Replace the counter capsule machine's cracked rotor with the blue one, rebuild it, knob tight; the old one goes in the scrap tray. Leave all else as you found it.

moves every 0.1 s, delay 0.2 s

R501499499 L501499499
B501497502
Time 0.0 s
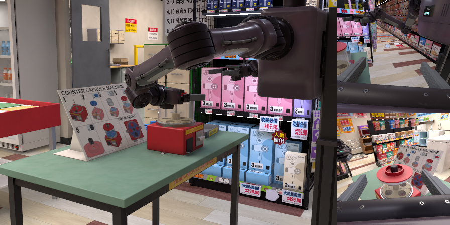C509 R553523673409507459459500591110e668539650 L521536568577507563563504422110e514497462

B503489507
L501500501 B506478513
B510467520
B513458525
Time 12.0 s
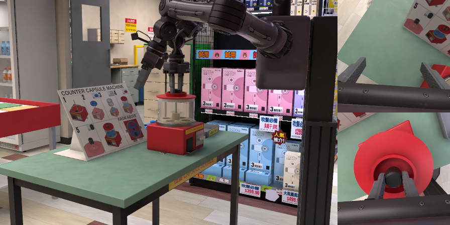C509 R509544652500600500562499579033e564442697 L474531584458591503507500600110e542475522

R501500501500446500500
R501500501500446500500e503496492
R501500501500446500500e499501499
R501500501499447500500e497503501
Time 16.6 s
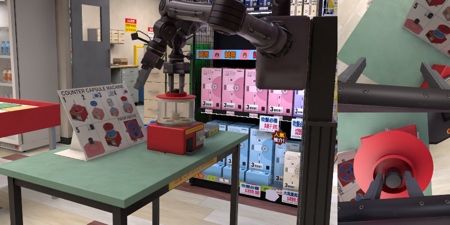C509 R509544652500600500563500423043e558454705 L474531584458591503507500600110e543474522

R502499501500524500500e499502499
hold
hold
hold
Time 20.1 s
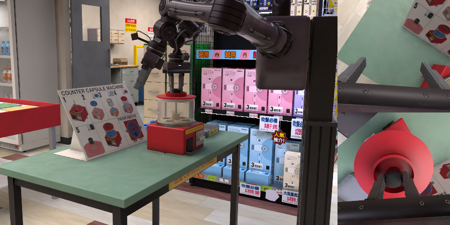C509 R509544652500600500425500434033e568437691 L474532584458591503507500600110e543475522

hold
hold
R501500501
hold
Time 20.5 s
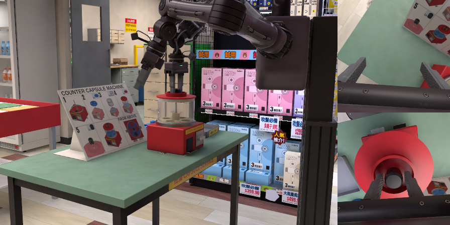C509 R509544652500600500439500421043e569437690 L474531584458591503507500600110e543475522

hold
hold
R501499501500523500500
R501499501500547500500
R501499501500554500500
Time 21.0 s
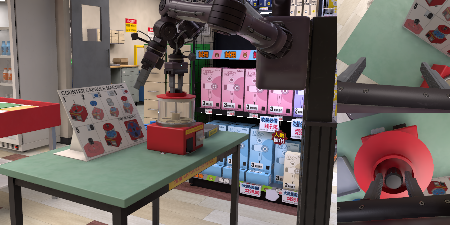C509 R509544652500600500428500431043e568438691 L474531584458591503507500600110e543475522

R501499501500554501500
R502500500500553501500
R502500500500553500500
R502499501500554500500
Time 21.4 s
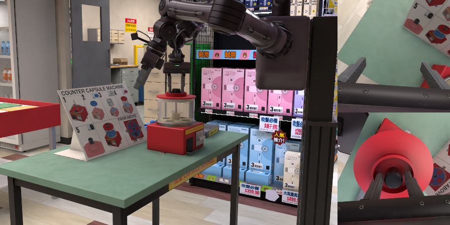C509 R509544652500600500400500506043e564443698 L474531584458591503507500600110e543475522

R501499501500554500500
R501500501500554500500
R502500501500554500500
R502499501500553500500
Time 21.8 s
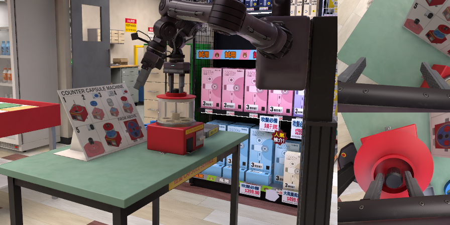C509 R509544652500600500438500579043e561449702 L474531584458591503507500600110e543475522

R501499501500553500500e494511503
R501500500500554500500e496505499
R502500500500554500500e497504498
R502499500500554500500e498503498
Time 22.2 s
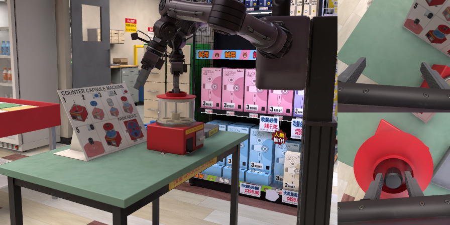C509 R508544652500600500516500599043e559454705 L474531584458591503507500600110e543474522

R502499501500554500500e498503498
R502499501500553500500e499500497
R501500501500553500500e498501497
R501499500500554500500e498501497
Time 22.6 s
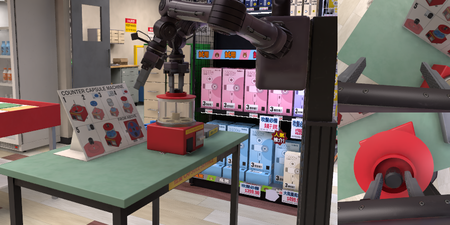C509 R509544652500600500578500562043e558454705 L474531584458591503507500600110e543475522

R502499500500554500500e499500496
R502499501500554500500e498501497
R502500501500554500500e498501497
R501500501500553500500e499501498
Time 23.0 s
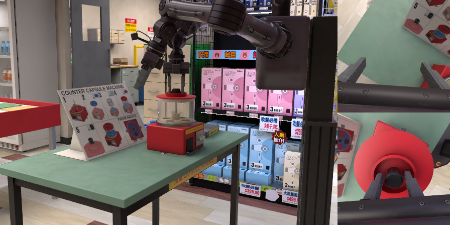C509 R509544652500600500597500474043e558454705 L474531584458591503507500600110e543474522

R501499501500553500483e499501498
R502499500500553500500e498503499
R502499500500549500500e499502499
R501500501500530500500
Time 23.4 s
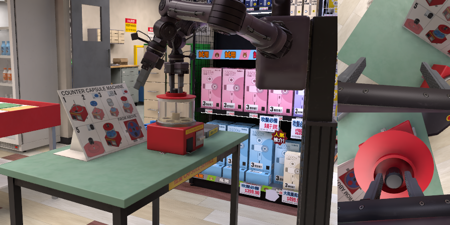C509 R509544652500600500547500412042e558454705 L474531584458591503507500600110e543474522

R502499501500510500500
hold
R502499501500500500492
hold
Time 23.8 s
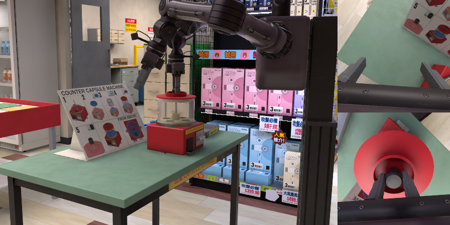C509 R509544652500600500521500402033e558455705 L474531584458591503507500600110e543475522

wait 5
R502499500499477500500e502493495
R502499500499453500500
R502499500500446500500
R502499500500447500500e505488490
R502499500500446500500
